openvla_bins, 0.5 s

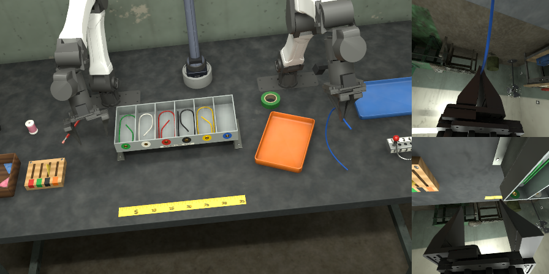R -325 0 1485, 26 93 28, 94 -31 15, 75. L 328 -49 1239, 18 96 21, 98 -19 1, 1. Camera 1225, -8 -64 -76

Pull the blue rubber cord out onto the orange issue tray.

128 128 128 128 128 128 255 128 128 128 128 128 128 0
